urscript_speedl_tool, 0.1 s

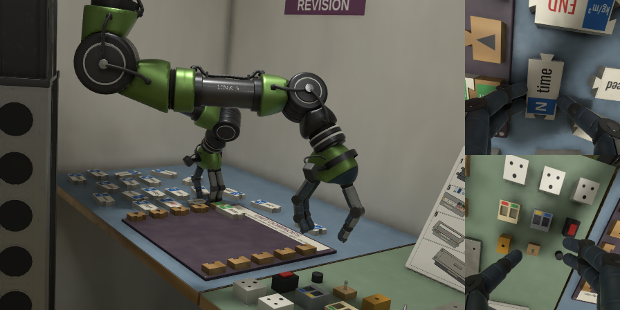R 189 315 965, -1 100 0, -82 -1 57, 52, tips 0 -35 146, 12 34 147, -12 34 147. L -42 437 1528, 0 100 0, -62 0 79, 36, tips 0 26 144, 12 -27 146, -12 -27 146. Base. Camera 449, 1 20 98, 100 -7 0

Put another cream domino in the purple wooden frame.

speedl(in_tool([0.000, 0.000, 0.000, 0.00, 0.00, 0.00]), a=5) # right
rq_move(150) # right
set_thumb([0.000, 0.000, 0.000]) # right
set_index([0.000, 0.000, 0.000]) # right
set_middle([0.000, 0.000, 0.000]) # right
speedl(in_tool([0.001, -0.012, -0.031, 0.00, 0.00, 0.00]), a=5) # left
rq_move(211) # left
set_thumb([0.000, -0.090, -0.024]) # left
set_index([0.000, 0.069, -0.013]) # left
set_middle([0.000, 0.069, -0.013]) # left
set_base([0.000, 0.000, 0.00])
